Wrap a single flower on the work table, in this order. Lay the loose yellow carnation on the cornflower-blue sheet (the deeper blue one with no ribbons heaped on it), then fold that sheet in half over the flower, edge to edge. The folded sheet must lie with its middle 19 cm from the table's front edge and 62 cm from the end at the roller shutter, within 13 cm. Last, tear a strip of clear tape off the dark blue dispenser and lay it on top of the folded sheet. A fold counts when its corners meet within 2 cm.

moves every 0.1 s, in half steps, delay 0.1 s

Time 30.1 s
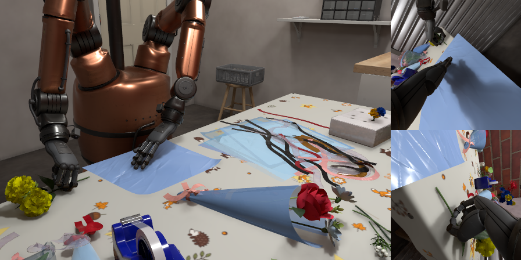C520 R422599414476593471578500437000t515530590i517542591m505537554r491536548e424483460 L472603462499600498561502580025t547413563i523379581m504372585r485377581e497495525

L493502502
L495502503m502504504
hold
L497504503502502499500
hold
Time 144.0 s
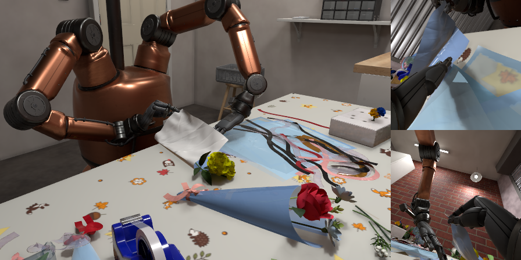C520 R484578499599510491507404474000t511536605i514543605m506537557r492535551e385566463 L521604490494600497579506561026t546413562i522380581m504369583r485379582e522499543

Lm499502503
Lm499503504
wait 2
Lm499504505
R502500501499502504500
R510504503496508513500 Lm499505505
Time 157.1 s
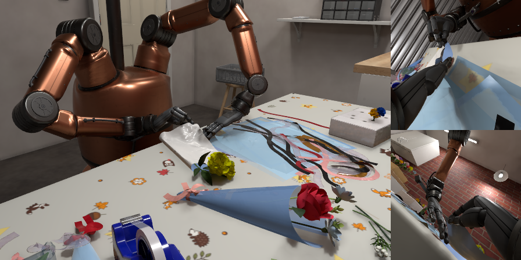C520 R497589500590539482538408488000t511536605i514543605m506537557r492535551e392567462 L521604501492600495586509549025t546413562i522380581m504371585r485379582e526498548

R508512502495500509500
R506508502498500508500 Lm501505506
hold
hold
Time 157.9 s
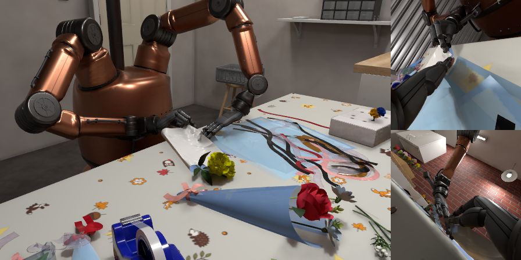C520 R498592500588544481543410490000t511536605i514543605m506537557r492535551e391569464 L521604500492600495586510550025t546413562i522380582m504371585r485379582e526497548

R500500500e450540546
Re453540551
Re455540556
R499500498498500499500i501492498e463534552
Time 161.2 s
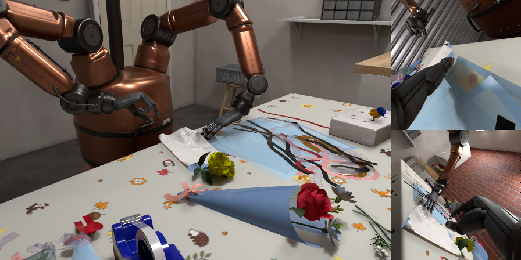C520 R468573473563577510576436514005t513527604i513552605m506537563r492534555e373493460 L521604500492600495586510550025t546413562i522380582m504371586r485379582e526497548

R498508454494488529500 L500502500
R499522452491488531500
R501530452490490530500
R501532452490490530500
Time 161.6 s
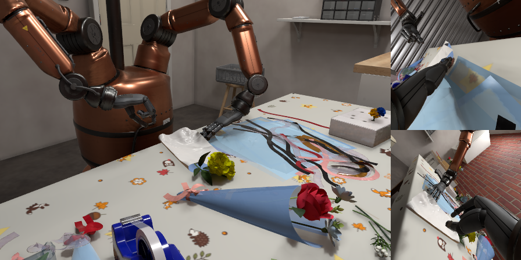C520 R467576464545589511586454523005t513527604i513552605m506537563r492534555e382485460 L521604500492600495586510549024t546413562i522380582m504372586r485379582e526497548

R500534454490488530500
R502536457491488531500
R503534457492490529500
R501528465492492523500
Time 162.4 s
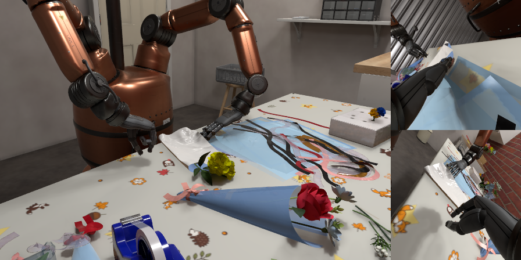C520 R466588447510599504592489539005t513527604i513552605m506537563r492534555e405482458 L521604501492600495586509550024t546413562i522380582m504372586r485379582e526497548

Lm500504505
hold
Ri500501500 Lm500504505
Rt514504500i499513501m499500506r500500502
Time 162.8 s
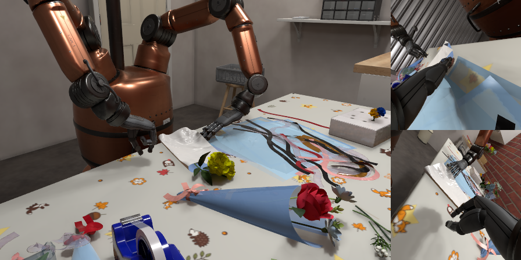C520 R466588448510599504592490539005t513527604i513552605m506537563r492534555e405482458 L521604501492600495586509550025t546413562i522380582m504371586r485379582e526497548

Rt533520492i501537497m498510528r499500516
Rt540534479i504553487m496547542r497525541 L500502500m500505505
Rt527544467i509551477m497583520r494569536 Lm500505506
Rt503543465i507529483m500579492r494584508 Lm500505505
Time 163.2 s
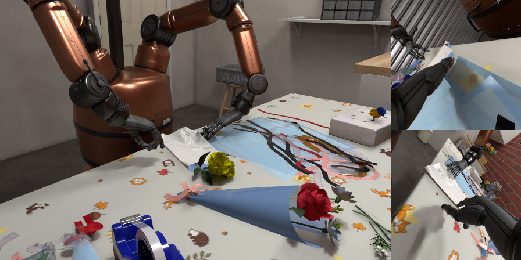C520 R466588448510599504592490539023t556558586i517605595m501582607r489559598e405482458 L521604500492600495586510549024t546413562i522380582m504372587r485379582e526497548

Rt491530475i506512490m502546479r497559487
Rt491514489i503506494m502514490
Rt493504499i502504495m501504496r500508492 Lm500504504
Rt497501501r500505495 Lm500503503
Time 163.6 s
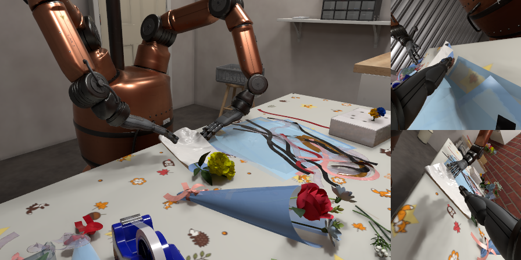C520 R466588447510599504592489539024t549587562i522619583m504628587r486618585e405482458 L521604500492600495586510549024t546413562i522380582m504372587r485379582e526497548

hold
Rt501500500m500501499r500501499 Lm500503503
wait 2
Rt499500500
hold
Rt498501500
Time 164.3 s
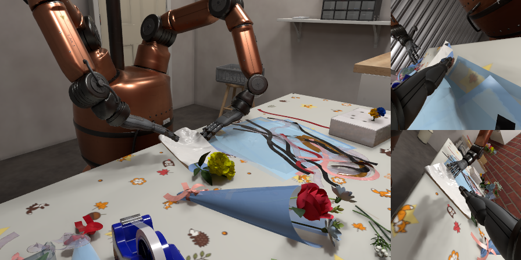C520 R466588447510599504592489539025t549587562i523620581m504629586r486621582e405482458 L521604500492600495586509549025t546413562i522380582m504371586r485379582e526497548

hold
hold
R518514497501500496500t499500500
R535528495502502494500
R532536496503500497500e510544480
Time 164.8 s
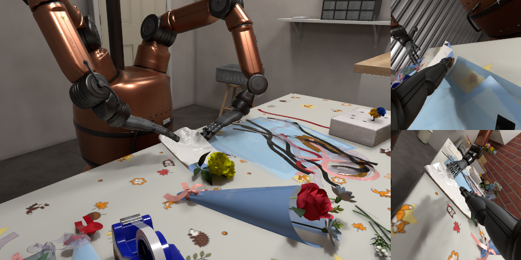C520 R468590447511599504592488538024t546588562i523620581m504629586r486621582e407486456 L521604501492600495586509550025t546413562i522380582m504371586r485379582e526497548

R525534501501500498500t501500500e509540482
R512528501
R504520501
R496516501500502500500
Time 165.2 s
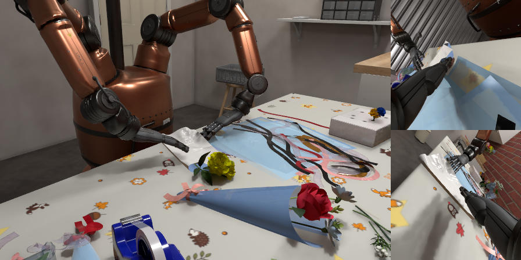C520 R473597447513599505592486538025t547587562i523620581m504629586r486621582e408493453 L521604500492600495586509549025t546413562i522380582m504371586r485379582e526497548

R492514500500504500500
R488512499500506500500
R487510501500506500500
R491506502
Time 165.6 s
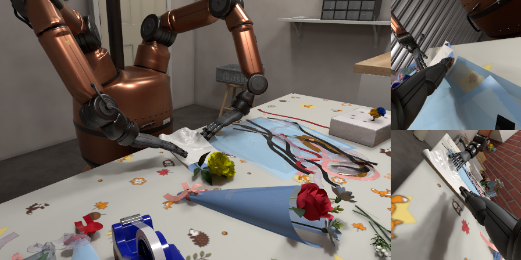C520 R471600447513599505593486535025t547587562i523620581m504629586r486621582e407494453 L521604500492600495586509550025t546413562i522380582m504371586r485379582e526497548

hold
R500500500 Lm499503504
hold
hold
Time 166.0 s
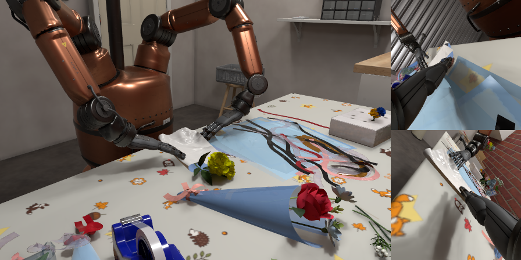C520 R470601447513599505593486534025t547587562i523620581m504629586r486621582e406495452 L521604501492600495586509550025t546413562i522380582m504371586r485379582e526497548

Lm500504504
Lm500505505
Lm500504504
Lm500503503
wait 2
R504502501501500496500
R510506503502500492500
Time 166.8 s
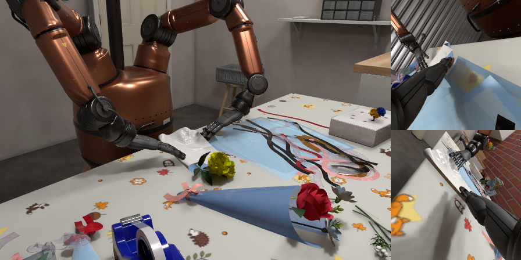C520 R470601447513599505593486534025t547587562i523620581m504629586r486621582e405496452 L521604500492600495586509549025t546413562i522380582m504371585r485379582e526497548

R507510504505502491500
R501514502504502493500
R496512501502502494500
R490508499501504496500
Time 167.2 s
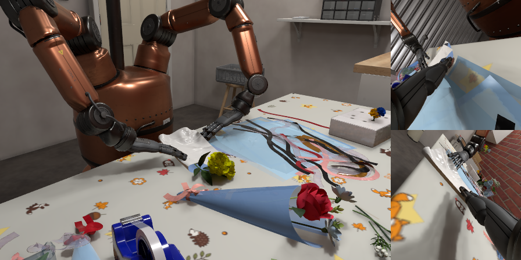C520 R472604448519598507592480533025t547587562i523620581m504629586r486621582e402501451 L521604500492600495586509550025t546413562i522380582m504371585r485379582e526497548

R488504499500504500500
R488502499500504500500
R492502500500504500500
hold
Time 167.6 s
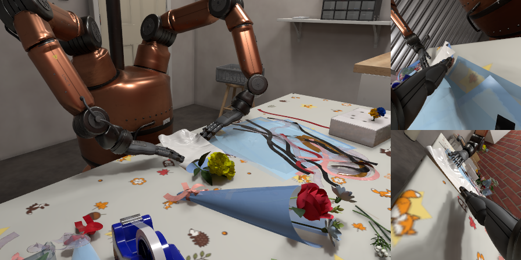C520 R469605447520598507593479530025t547587562i523620581m504629586r486621582e400501451 L521604500492600495586509550025t546413562i522380582m504371585r485379582e526497548

hold
hold
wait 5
R500500500
R500502500
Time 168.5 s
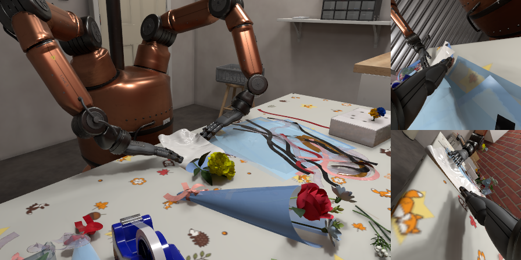C520 R469605447520598507593479529025t547587562i523620581m504629586r486621582e400501451 L521604500492600495586509550025t546413562i522380582m504371585r485379582e526497548

hold
R498498499
R500488500
R499478502500498500500 Lm500504504
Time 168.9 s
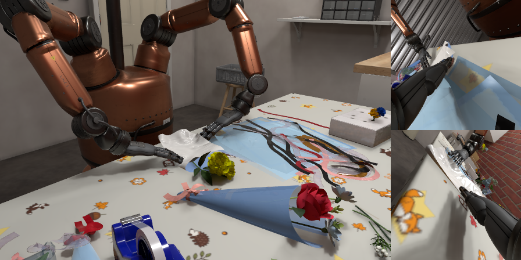C520 R469605447520598507593479529025t547587562i523620581m504629586r486621582e400501451 L521604500492600495586509550025t546413562i522380582m504371585r485379582e526497548

R495468509
R490466520500496500500
R486472537500494500500e480474511
R479482554500492500500e472480511
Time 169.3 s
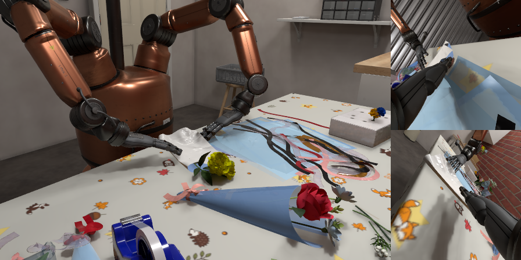C520 R468599449520598507593479531025t547587562i523620581m504629586r486621582e399495452 L521604500492600495586509549025t546413562i522380582m504371586r485379582e526497548

R473490567500490500500e466486509 Lm500504505
R472498573500490500500
R476504566 Lm500504504
R479508554
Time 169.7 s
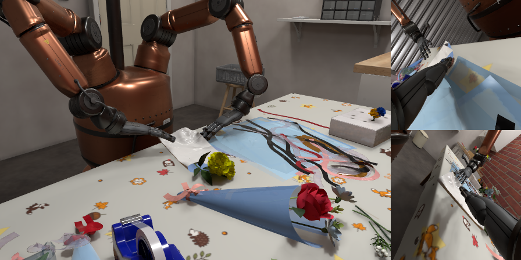C520 R462597465519598508590479538025t547587562i523620581m504629586r486621582e390493455 L521604500492600495586509550025t546413562i522380582m504371586r485379582e526497548

R486508536
R493506517
R498504506 Lm500504505
hold
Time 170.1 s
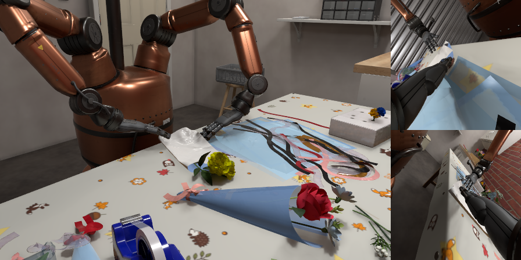C520 R459598472519598508590479538025t547587562i523620581m504629586r486621582e386496454 L521604500492600495586509550025t546413562i522380582m504371586r485379582e526497548

R500500500 Lm500504504
hold
hold
Lm500503504
Lm500504505
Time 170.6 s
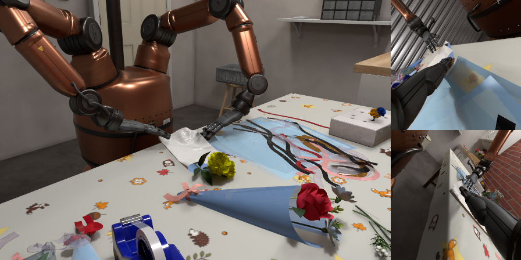C520 R459599472519598508590479538025t547587562i523620581m504629586r486621582e386496454 L521604500492600495586509549025t546413562i522380582m504371586r485379582e526497548

Lm500503504
hold
Lm500503503
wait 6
Lm500504504
hold
hold
R500514500503500490500
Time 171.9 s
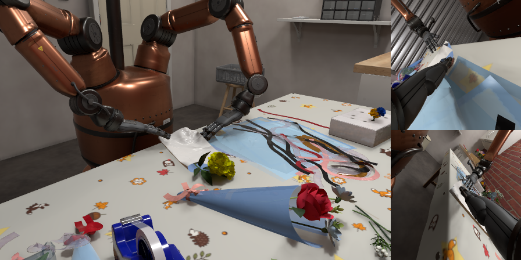C520 R459599472519598508590479538025t547587562i523620581m504629586r486621582e386496454 L521604500492600495586509550025t546413562i522380582m504371586r485379582e526497548

R498528499507500483500
R498532499509500482500
R501528502507502483500 Lm500503504
R505520505503504490500
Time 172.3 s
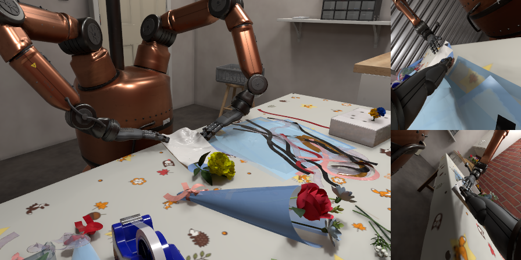C520 R459604472530594513587467537025t547587562i523620581m504629586r486621582e382505453 L521604500492600495586509550025t546413562i522380582m504371586r485379582e526497548

R507514506501506496500
R509510507500506500500 Lm500503503
R508510508500506500500 Lm500504504
R506510508500506500500 Lm500503503
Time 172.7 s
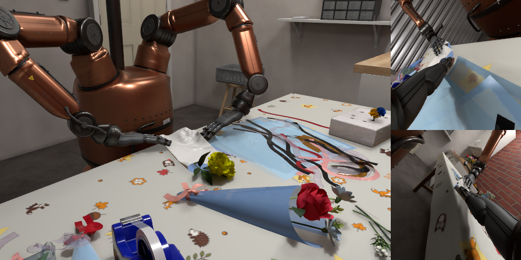C520 R461608474534593512588464532025t547587562i523620581m504629586r486621582e377514453 L521604500492600495586509550025t546413562i522380582m504371586r485379582e526497548

R504508507500504500500
R503506505500502500500
R501506502
hold
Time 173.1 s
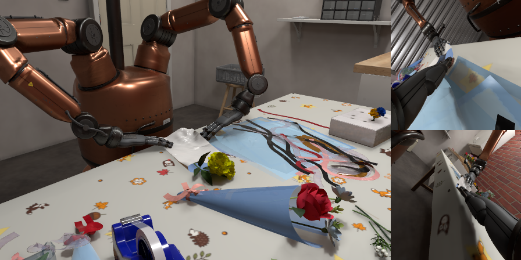C520 R462609475534593512588464530025t547587562i523620581m504629586r486621582e376518453 L521604500492600495586509550025t546413562i522380582m504371585r485379582e526497548

hold
R500500500
hold
hold
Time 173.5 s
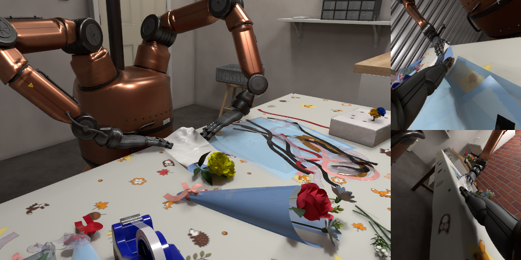C520 R462610475534593512588464530025t547587562i523620581m504629586r486621582e376518453 L521604500492600495586509550025t546413562i522380582m504371585r485379582e526497548

hold
R500502500
hold
R500504500
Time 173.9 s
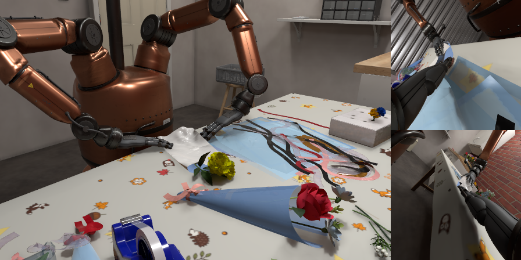C520 R462610475534593512588464530025t547587562i523620581m504629585r485622582e376518453 L521604500492600495586509550025t546413562i522380582m504371585r485379582e526497548

R500506500
Lm500504504
hold
Rm500498502
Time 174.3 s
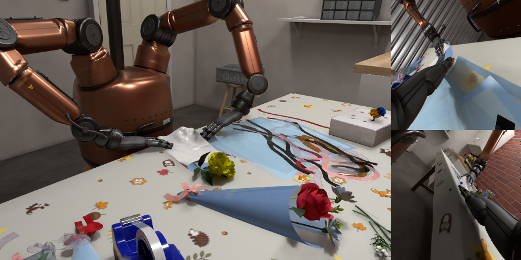C520 R462610475535593512588464530026t547587562i523621580m504630584r485622581e376519453 L521604500492600495586509550025t546413562i522380582m504371586r485379582e526497548

Rr499499501
R500504500i500499502m500498503
Rm500497503
hold
Ri499498502r500499502
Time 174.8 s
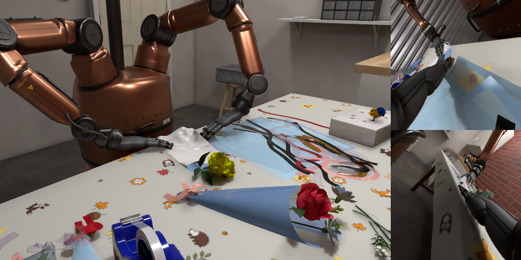C520 R462610475535593512588463530026t547587562i523621580m503630584r485622581e376519453 L521604500492600495586509550025t546413562i522380582m504371586r485379582e526497548

Rm500497504 Lm500503504
hold
Ri500498503m500496504r500498502
Lm500503503
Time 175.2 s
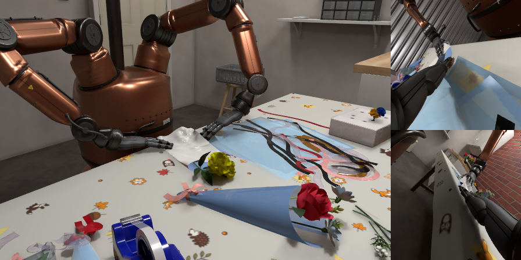C520 R462610475535593512588463530025t547587562i522621581m503630585r485622581e376519453 L521604501492600495586509550025t546413562i522380582m504371586r485379582e526497548

Rm501496504
Ri500499502
Ri500499501
Rm501496505
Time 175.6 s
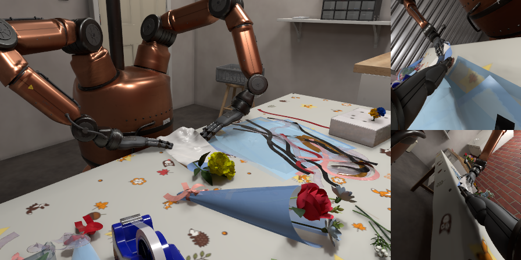C520 R462610475535593512588463530025t547587562i522621582m504629585r485622582e376519453 L521604501492600495586509550025t546413562i522380582m504371585r485379582e526497548

Ri499500500
Ri500500499
hold
Ri500500499
Ri500500499
R500498500500500500500i500500499
R500492500499500502500i500500498
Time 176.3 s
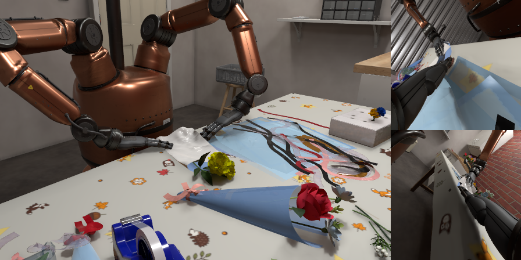C520 R462610475536593512588462530024t547587562i522620583m504628586r485621583e375519453 L521604501492600495586509550025t546413562i522380582m504371585r485379582e526497548

R499484498498502508500i500500498r500500499
R495472495497500512500m500498502r500501499
R491462493494496513500m499501499 Lm500504504
R486458490494492515500m499503497
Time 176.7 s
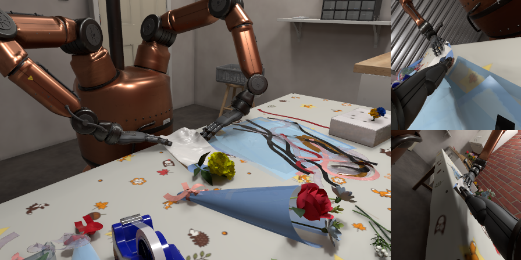C520 R461604474529595510590469532022t547587562i522619584m504626589r485622582e378510453 L521604500492600495586509550025t546413562i522380582m504371585r485379582e526497548

R481458485496490515500m500503497
R483466487496492513500m500502498
R488478492495496509500
R493488496496500505500
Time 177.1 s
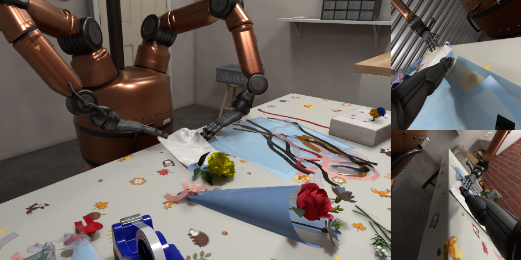C520 R457597471519598508590479537024t547587562i522619584m504629586r485622582e386493456 L521604500492600495586509549025t546413562i522380582m504371585r485379582e526497548

hold
Lm500504504
hold
Lm500504505
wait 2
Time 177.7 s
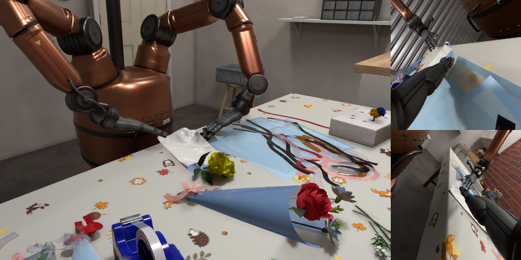C520 R457597471518598507591480537024t547587562i522619584m504629586r485622582e386492456 L521604500492600495586509550025t546413562i522380582m504371586r485379582e526497548

hold
Lm500503504
hold
Lm500504504
Lm500507507
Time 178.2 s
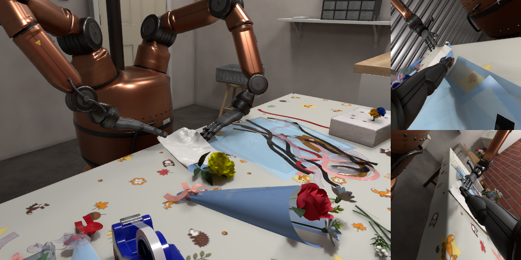C520 R457597471518598507591480537024t547587562i522619584m504629586r485622582e386492456 L521604501492600495586509550025t546413562i522380582m504371586r485379582e526497548

Lm500506506
Lm500503503
Lm500502502
hold
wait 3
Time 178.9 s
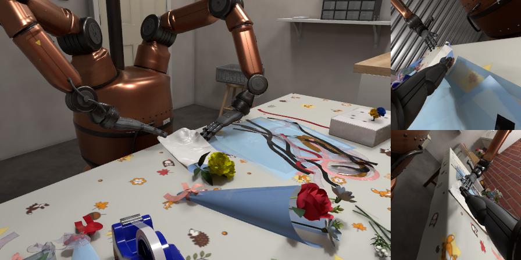C520 R457597471518598507591480537024t547587562i522619584m504629586r485622582e386492456 L521604501492600495586509550025t546413562i522380582m504371585r485379582e526497548

R515500477502498499500
R532502451
R548504430e560506487
R553508421e560516487
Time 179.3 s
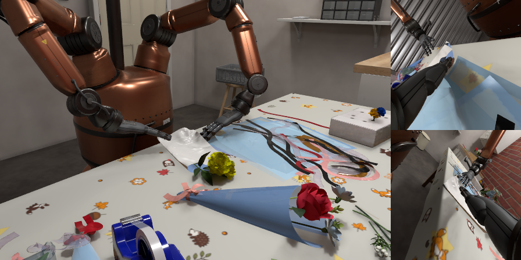C520 R461597464519598508590479538024t547587562i522619584m504629586r485622582e392491455 L521604500492600495586509550025t546413562i522380582m504371585r485379582e526497548

R551512419e560524487
R545516427500500500500
R533518449 Lm500504503
R518520472
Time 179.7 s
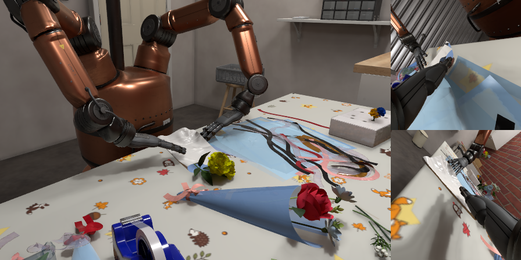C520 R473601446519598509590479538024t547587562i522619584m504629586r485622582e407498452 L521604500492600495586509550025t546413562i522380582m504371585r485379582e526497548

R508520488500502500500
R501518498500504500500 Lm500502503
R496514501499506498500 Lm500501502
R493510502501506496500 Lm500502503
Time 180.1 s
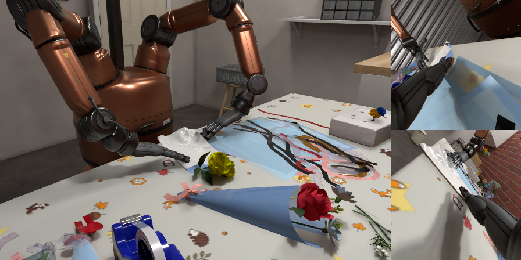C520 R473605445520598508591479536024t547587562i522619584m504629586r485622582e407502450 L521604501492600495586509550025t546413562i522380582m504371585r485379582e526497548

R489508501501506496500 Lm500504504
R487508501501508496500
R487506501501508496500 L500502500m500504504
R485504500501506498500
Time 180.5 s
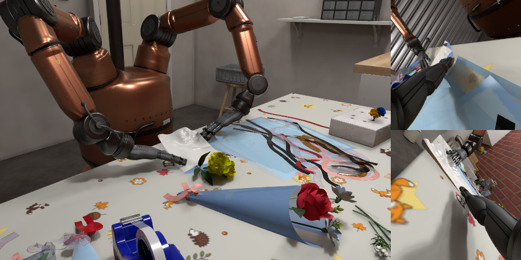C520 R471606445523597508592476530024t547587562i522619584m504629586r485622582e402504450 L521604500492600495586509549025t546413562i522380582m504371585r485379582e526498548

R489504501500506500500
R491504502
R496506501500502500500
R498506499i500502497 Lm500504505
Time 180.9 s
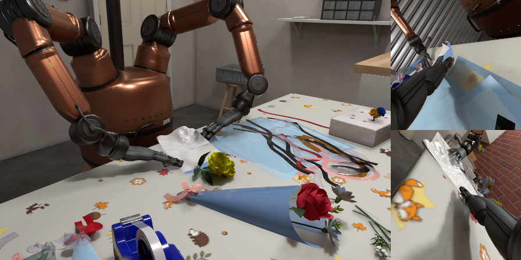C520 R469607445524597508593475528025t547587562i522619583m504630585r485622582e400505450 L521604500492600495586509549025t546413562i522380582m504371585r485379582e526498548

R498506499i500502497m500499500
Lm500505506
Ri500502497 Lm500504505
Ri500502497
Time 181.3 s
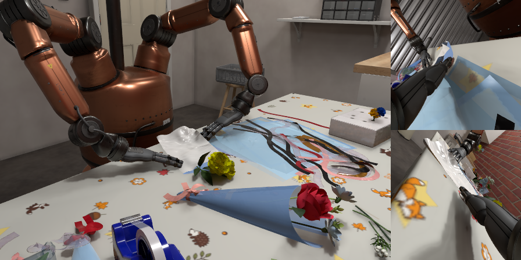C520 R469608445524597508593475527025t547587562i522620582m504630584r485622582e399505450 L521604500492600495586510550025t546413562i522380582m504371586r485379582e526498548

Ri500502496m500498502 Lm500504504
Ri500502496 Lm500503504
Ri500502495m499498503
Ri501502494m499497504
